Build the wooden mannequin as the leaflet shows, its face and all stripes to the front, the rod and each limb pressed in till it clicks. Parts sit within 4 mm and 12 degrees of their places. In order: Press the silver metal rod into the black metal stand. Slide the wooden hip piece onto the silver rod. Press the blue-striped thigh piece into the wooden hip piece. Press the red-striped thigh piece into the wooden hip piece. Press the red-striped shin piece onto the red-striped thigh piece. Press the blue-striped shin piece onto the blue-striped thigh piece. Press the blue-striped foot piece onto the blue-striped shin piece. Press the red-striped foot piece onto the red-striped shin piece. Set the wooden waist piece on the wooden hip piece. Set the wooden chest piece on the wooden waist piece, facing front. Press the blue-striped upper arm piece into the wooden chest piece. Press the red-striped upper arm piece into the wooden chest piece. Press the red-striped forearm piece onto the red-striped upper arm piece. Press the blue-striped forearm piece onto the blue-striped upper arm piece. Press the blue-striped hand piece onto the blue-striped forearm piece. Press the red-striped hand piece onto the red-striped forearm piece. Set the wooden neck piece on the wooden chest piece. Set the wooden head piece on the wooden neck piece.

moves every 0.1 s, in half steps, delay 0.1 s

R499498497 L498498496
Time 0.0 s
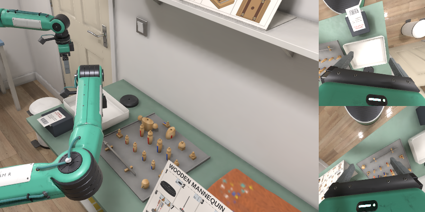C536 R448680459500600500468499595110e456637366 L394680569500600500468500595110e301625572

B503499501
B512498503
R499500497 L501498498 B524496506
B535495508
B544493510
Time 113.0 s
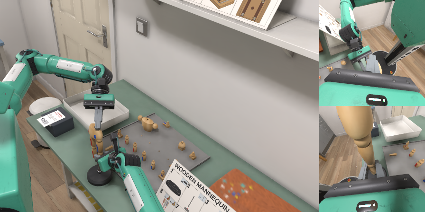C536 R447718460441549564574501568021e514689338 L451680457504557418400501496000e364659538

R499484498 L496510497
R499486498 L496512497
L498512496
hold
hold
R501492497 L496504495
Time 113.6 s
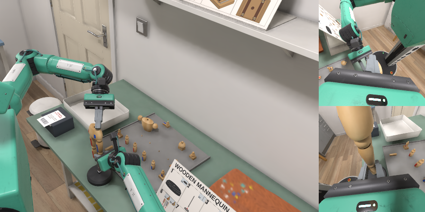C536 R447718460441549564574501568021e514688338 L451680457504556417400501496000e364660538

R501498497 L496494495
R500502496 L498484496e506490499
R499508494 L500476496e509490500
L498480496e506492499
hold
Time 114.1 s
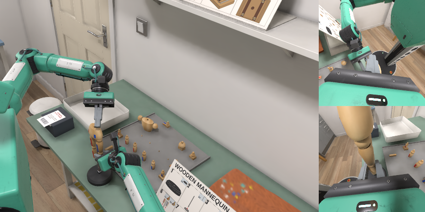C536 R447718461441548564574501568021e514689338 L451677457503557418400501496000e364658538

hold
hold
hold
R498504496499500498515
hold
hold
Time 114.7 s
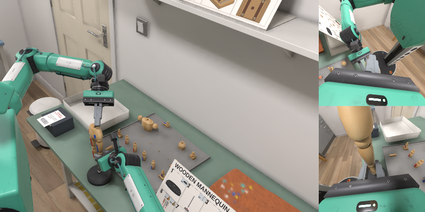C536 R448718461441548564574500567022e514689338 L450677457503557418400501496000e364658538

R498502496
hold
hold
hold
hold
R500498496 L509494515504498503500
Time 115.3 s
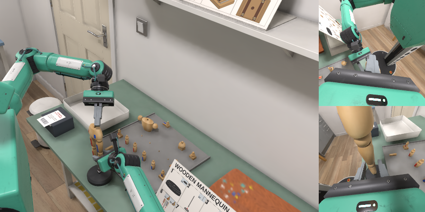C536 R447718460441549564574500568036e514689338 L450677457503557418400501496000e364658538

R502498495 L522492536509494505500
R504498494 L538500557514492507500
R503498492 L553514570518490509522
R505498491 L564528580519488511500
R505500491 L568536583520486510500e544492499
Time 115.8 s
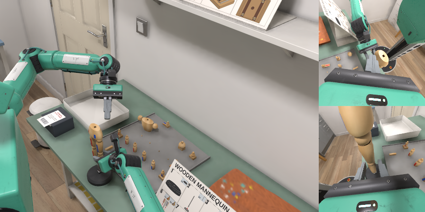C536 R449718459441549564574500568036e514689336 L461679473505567426401494489020e370657538

R505500491 L569542585522486509500e552492498
R504498489 L570542584522486509500e554494497
R505496491 L570546582522484509500e557498495
R505498491 L569548580522484509500e557498493
R505498491 L569548580523482507500e560500492
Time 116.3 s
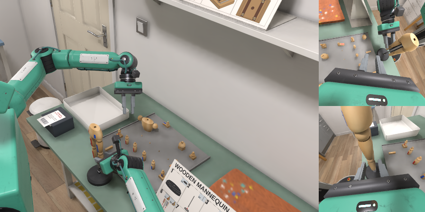C536 R450718458441549564574500567036e514689335 L478689493507578438404489476022e381656538

R505498491 L571548580523482507500e561500489
R505498491 L570550578520482506500e567498486
R504498489 L570552578522482505500
R505498491 L568554579522482505500
R505498491 L568556579522482505500
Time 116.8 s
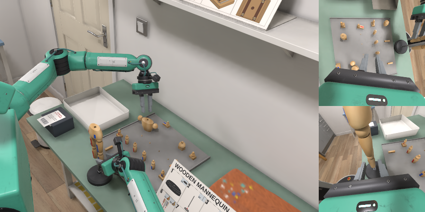C536 R452718456441549564574500567036e514689332 L496703514510589455410489459022e396655535

R506496490 L568558579521482503500
R507494488 L567558577523482502500
R507490488 L566562575522482501500
R506488489 L565562571521480501500
R506486489 L557564564521482501500
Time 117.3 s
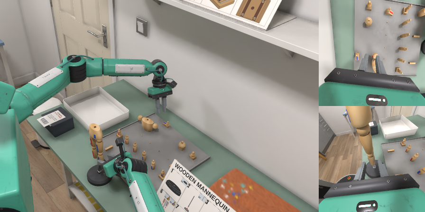C536 R454717453441549564574500567036e515689329 L515720537512596474419495442022e419660526

R504488489 L545562549518484500500
R503488492 L529554533514488498500
R501490493 L514542516510492498500
L504522505
hold
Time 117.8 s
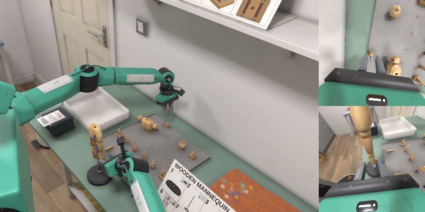C536 R455715452441549564574500568036e515688328 L522733545514598485425501434022e428665520

hold
hold
hold
R499498498
hold
R499498498
hold
R499498498
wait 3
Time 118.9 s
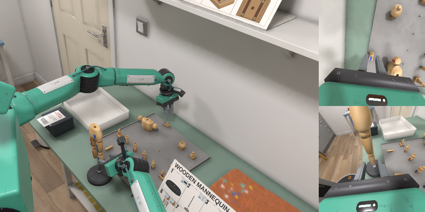C536 R455715452441549564574500568036e515688328 L523733545514598485425501434022e428666519

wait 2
L496512497
L496526497500502500500
L496536497
L498536496
L496530495
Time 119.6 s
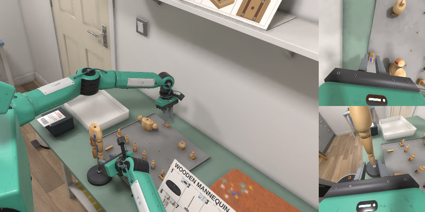C536 R455715452441549564574500567036e515688328 L522740545514598485424501435022e429670518

L496520497
hold
L498500496
hold
L498496496502500499478
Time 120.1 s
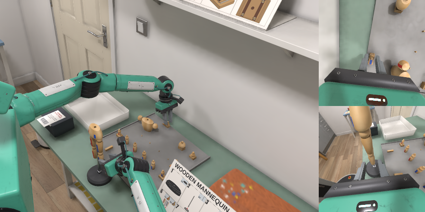C536 R455715452441549564574500568036e515688328 L522743545514598485424501435022e429671518

hold
hold
hold
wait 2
L498480496
L498460496
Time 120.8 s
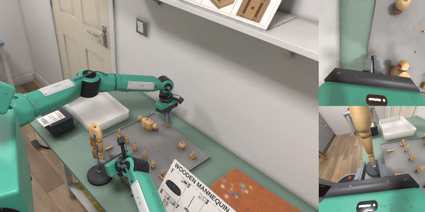C536 R455715452441549564574500567036e515688328 L522743545514598486424501435006e429670518

L491442491501492502500e489464510
L481434483501482502500
L463430469501474502500
L447432454501468502500
L435436442501466502500
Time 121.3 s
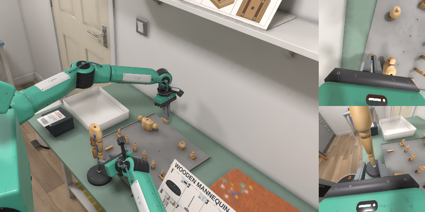C536 R455715452441549564574500568036e515688328 L517728541515598489434502425006e416659527

L428446437499466503500
L425458434499464503500
L423468430499464503500
L420480429498466501500
L418488428500464500500e434488515
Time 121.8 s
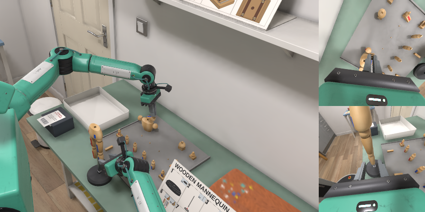C536 R455715452441549564574500568036e515688327 L501717526517598494458502409006e399652534

L418500428500464500500e443492511
L422508428500464500500e447496509
L422522428498464501500
L424532432498466501500
L426544437499466498500
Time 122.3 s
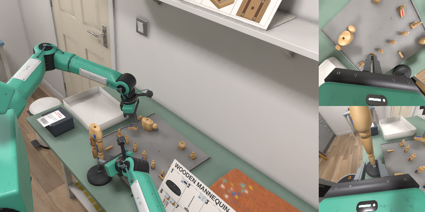C536 R455715452441549564574500568036e515688327 L480718508519598500490502401006e382651537

L432552441499466498500
L446558450499468498500
L461560465499472498500e498520501
Re501496502 L480554481499482498500e506514499
L491540491499492498500
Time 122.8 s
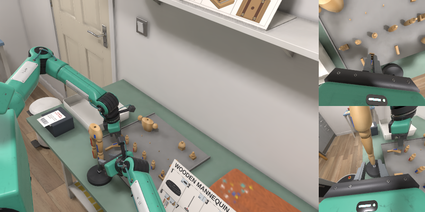C536 R455715452441549564574500567036e515688328 L465733495520598505519501402006e376656538

R499496498500500500500 L497520495
hold
hold
hold
hold
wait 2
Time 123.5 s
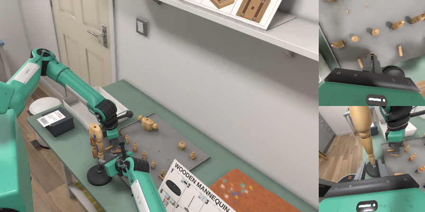C536 R455715452441549564574501568036e515687328 L464738494521598505522500402006e377658538

hold
L499508498
L499518498
L499520498
L498512496
L498508496500500500500
L498506496
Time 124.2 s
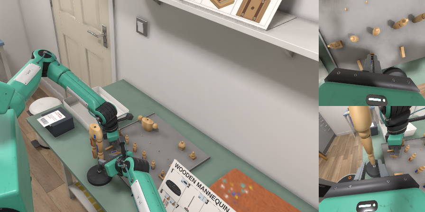C536 R455715452441549564574501568036e515687328 L464742494521598505522500402006e378659538

hold
hold
hold
L499500498500500500516
hold
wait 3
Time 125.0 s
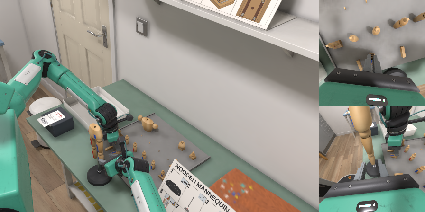C536 R455715452441549564574501568036e515687328 L464743494520598505522500402022e378660538

hold
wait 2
L496478497
R502498499 L494460496
R511490504499502498500 L494452496498504501500
R520484510497504499500 L493454494496512502500
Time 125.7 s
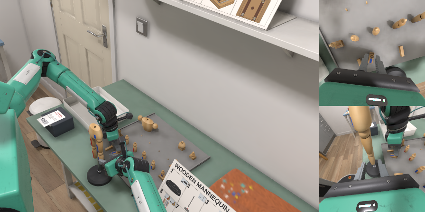C536 R456715452441549564574501567036e515687328 L463738494520598505522500402022e376658538

R533476518496506497500 L494452492493522503500
R542472522495508498500 L497450488490530502500e487480500
R545470525495508498500 L496448486487534501500
R543470526495508498519 L496446482487534500478
R542472529496510497500 L495448480487534500500
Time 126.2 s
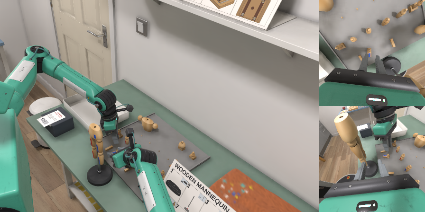C536 R464709458445552565577502563036e516681331 L462727492519598494501493400022e371655538

R542472533496510495500 L495448480486534498500
R539476537494510496500 L495450480486534498500
R538478539496508497500 L495450480487534495500
R533482542496510497500 L494450478486536493500
R530486545496510497500 L492450477486534493500
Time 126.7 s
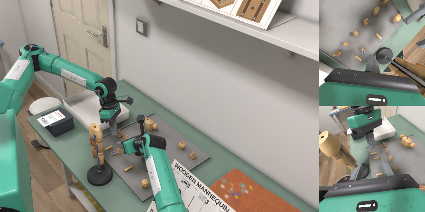C536 R476703468452557567583503556055e517674340 L461713487516595475467481407000e367653538

R522492552496510497500 L492448477486532493500
R517500554496510497500 L492450477485532492500
R506506555496510497500 L491450476484534490500
R496514553496510497500 L488450475484534490500e496492500
R487522548496510497500 L488450475485532487500
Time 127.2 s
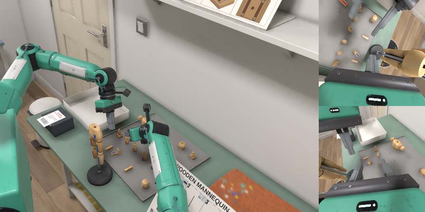C536 R481702481459560568587503550055e515671351 L459701482513590459442474423000e365653538

R481528544496510497500 L490450474484530485500
R473532537498510496500e485492543 L487452473484530485500
R471534532498512496500e485488543 L487452473484530485500
R467538524496512497500e485490538 L487452473483530484500
R465540519496510497500e485494534 L487452473483528484500
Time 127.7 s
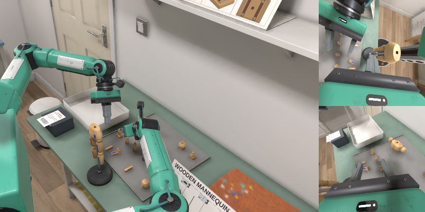C536 R476710493466563570591503542055e511668362 L456689476511582444420474446000e363652538

R464542513498510496500 L486454471483528482500
R464542508499510498500 L486454469483528482500
R463544502497510499500 L485456467483526479500
R466544498496510497500 L486458465483526479500
R467544496498510496500 L484466461483524479500
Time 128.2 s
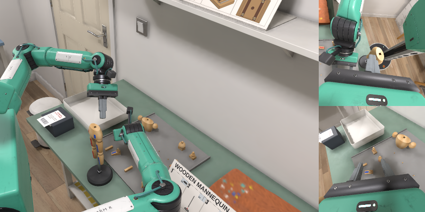C536 R466722497474566571594502533055e507666370 L453677469508571430406483472000e362653538

R468546493499510498500 L487474458483524479500
R476544491499510498500 L490492460483520479500
R482542491499510498500 L494508463484518481500
R490536494 L497520470490510487500e500504500
R493530494500504500500e494522505 L500524476496504495500
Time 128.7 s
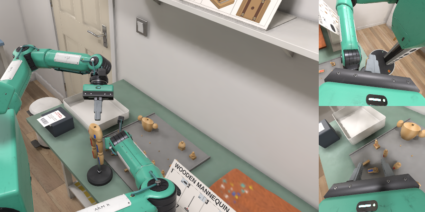C536 R459735496482567572597501524055e505673373 L450674459505558419400500494000e362655538

R498514496e495508504 L499514485
Le503504501
L498500496
hold
hold
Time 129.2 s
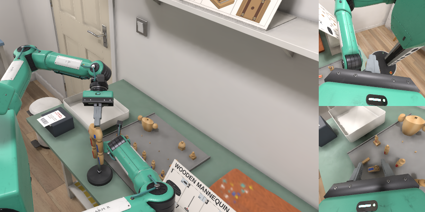C536 R459738495482567572597501523055e504674373 L450677457505557418400501495000e363655538

hold
hold
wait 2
R498514496
R498528496500498500500
R498538496
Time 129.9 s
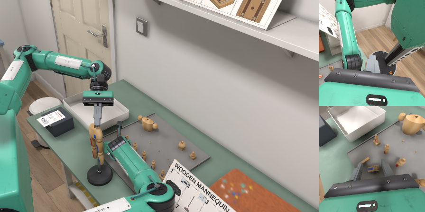C536 R459741495482567572597501523055e504676373 L450677457505557418400501494000e363655538

R498536496
R496530497e492516506
R497520499
R498512496
R498504496
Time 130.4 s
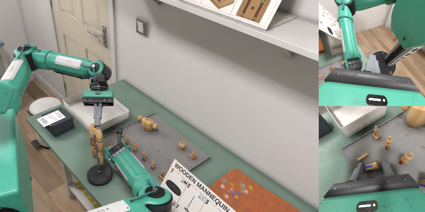C536 R459748495482567572597501524055e503680374 L450677457505557418400501494000e363654538

hold
R499498498500500500460
R499498498499500498460
R499498498500500500460
R496498497500500500490
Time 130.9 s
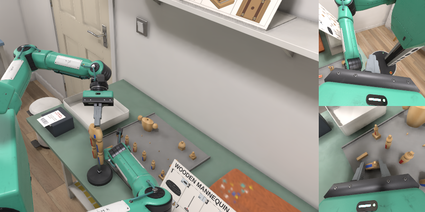C536 R459748495482568572597500524042e503680374 L450677457505557418400501494000e363654538

R498498496500500500490
R498498496500500500490
hold
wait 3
R499476498
R499456498
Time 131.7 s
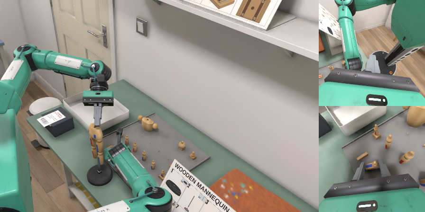C536 R459747495482567572597501524042e503680374 L450677457505557418400501494000e363654538

R507450497500496500500
R516456492499490498500
R534464482497486499500
R546470467497482499500
R542474445498480501500
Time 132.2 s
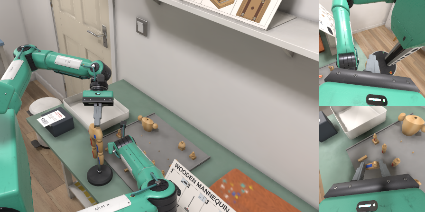C536 R465737492476569569595500532042e507668370 L450677457505557418400501494000e363654538

R526474424500478500500e534494431
R505480403500476500500
R486484391500474500500
R470492386500472500500
R461502388500472500500
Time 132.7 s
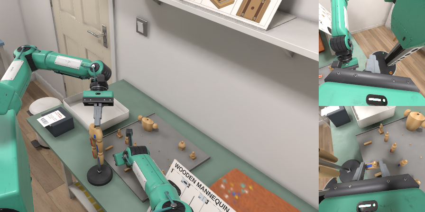C536 R468733471464569563587500549042e514667353 L450677457505557418400501494000e363654538

R453510400501474502500
R449514416501476502500
R451514443501480502500
R458512471501486502500
R463506497501492502500
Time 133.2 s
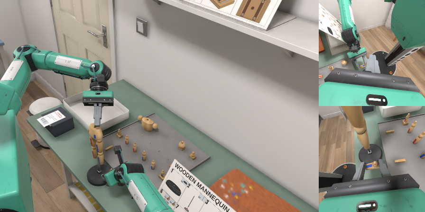C536 R457735450452568555575500566042e517672337 L450677457505557418400501494000e363655538

R468502513
R482498513
R493498503
hold
hold
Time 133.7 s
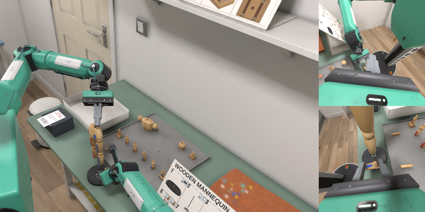C536 R452736452450567554574500568042e517674340 L450677457505557418400500494000e363654538

hold
hold
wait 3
R487498510502500499500e496496520 L499504498
R476498524e493494537 L499510498
R473498528 L499512498
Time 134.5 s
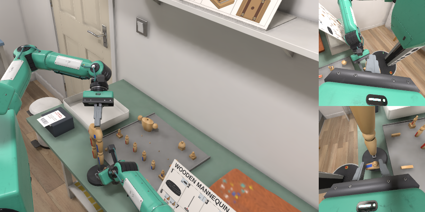C536 R450736454450567555573500568042e516674341 L451677457505558418400500494000e363654538

R477500522 L498510496
R486498509
R496498500501500497500
hold
hold
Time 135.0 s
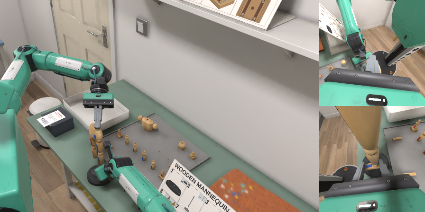C536 R447736458451567555574499568042e515672348 L451679457505557418400500494000e363655538

hold
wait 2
R497494499501502502500 L499500498500502500500
R497490499
R498490496 L500500496
R500488496 L500502496
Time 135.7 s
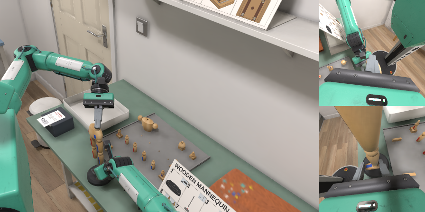C536 R446735458451567555574499567042e515672348 L451679457504557418400500495000e363655538

R500488496 L498504496
R499490498 L499506498
L499504498
hold
L498504496
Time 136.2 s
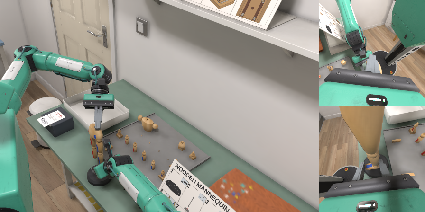C536 R446733458450567555574499567042e515671348 L451680457504557418400501495000e363655538

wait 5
R500498496
hold
hold
hold
R499494498
R499492498 L498506496
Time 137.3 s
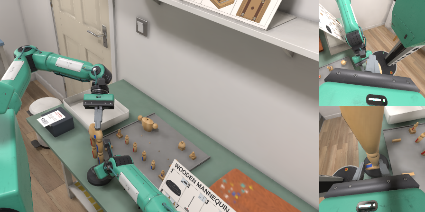C536 R446733458451567555574499567042e515671348 L451680457504557418400501495000e363655538

R499490498 L498508496
R499486498503500501500 L498510496
hold
L498512496
hold
hold
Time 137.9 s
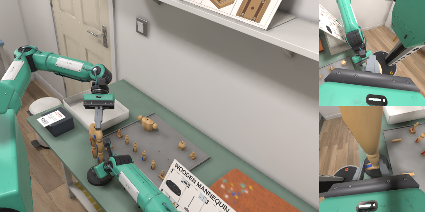C536 R446733458450567555574500567042e515670348 L451680457505556417400501495000e363655538

R501494497 L496504495
R501498497 L497494495
R500502496 L497482495
R499506494 L498474496
L498480496
hold
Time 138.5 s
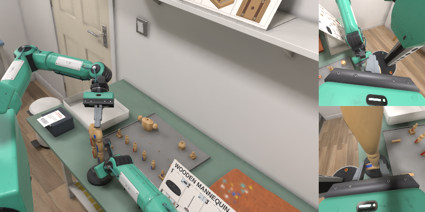C536 R446733458450566556574499567042e515671347 L450677457504557418400500495000e363655538

hold
hold
R500504496500500500514
hold
hold
L499498498
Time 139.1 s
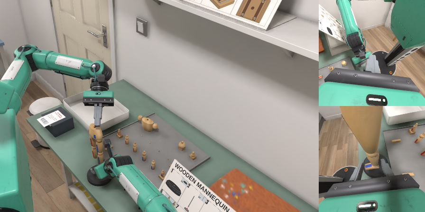C536 R447733458450566556574499567056e515671347 L451677457504557418400500495000e363654538

hold
hold
hold
L520496504502498499500
R500498496 L543494511503494501500
R509500487 L568500519503492501500
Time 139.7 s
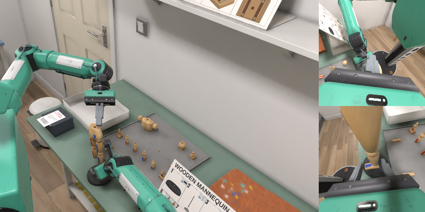C536 R447733458450566556574499567056e515671347 L453676458505558419400501494000e364654538

R519498475 L581512522504490500540
R526494466 L584524518504488500540
R529488462 L576532515503488501540
R528468465501500502500 L567538515502488499526
R527446472e507480455 L564540514504490498500e541504494
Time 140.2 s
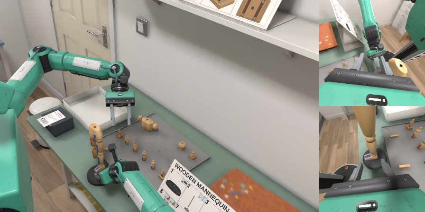C536 R453732451450566556574499567056e517672339 L473682463512560421401500485055e378654538

R520420477504500503500e507468459 L570548513504488498500
R516402483504500505460e505464464 L579556514503486501500
R511392490504498505460e503464474 L583566516503486501500
R505390497504498503460 L584568518504486498500
R498390505504500503473 L581570517504484498500
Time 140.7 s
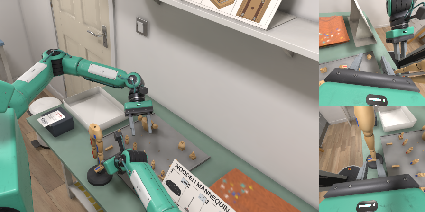C536 R458709447448563558574499567015e519663329 L494696468520561424403500475055e392657536

R493390512504500505500 L580572515502484499500
R485392520504498505500 L580572515502484499500
R478398528504498505500 L578572516502484499500
R467406538e492452544 L573574514502484499500
R460420546504500503500e488454554 L567574515501486497500e554540474
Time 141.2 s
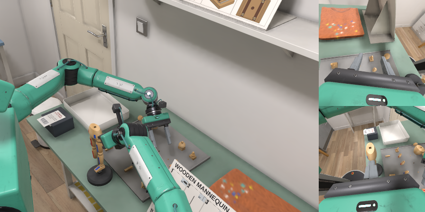C536 R455682452446559559574500568000e518652331 L515716473530562428408500462055e407665531

R454444548504500503500 L556566511499488498500
R457468545504500503500 L544554508499488498500
R463496535504500503500 L534550506502490499500
R471516527 L525548506502492499500
R479524517 L518542500500494500500
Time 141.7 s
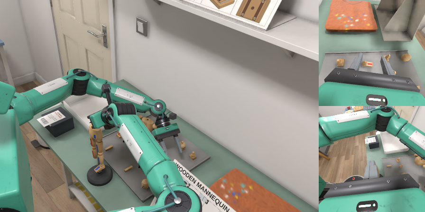C536 R445673464444557560573500568000e515643345 L527732476537562431412501453055e417674526

R487520510 L506532499500496500500
R493512503 L501516497
hold
hold
hold
L499498498
